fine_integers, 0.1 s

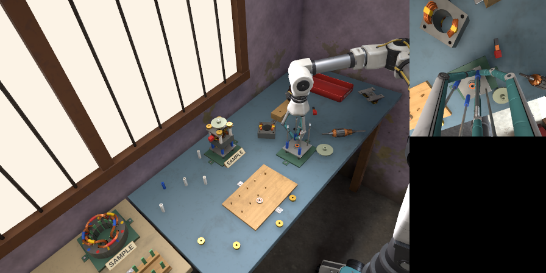R 484 -334 61, 1 0 -100, -92 -40 -1, 9, tips 0 -11 201, 10 5 200, -10 5 200. Base. Camera 159 596 1004, 50 -54 -68, -81 -56 -15
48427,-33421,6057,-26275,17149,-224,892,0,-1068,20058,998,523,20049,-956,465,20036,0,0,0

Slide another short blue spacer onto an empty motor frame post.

48442,-33454,6124,-26270,17150,-227,0,0,-967,19958,697,324,19949,-857,466,19936,2,-2,0
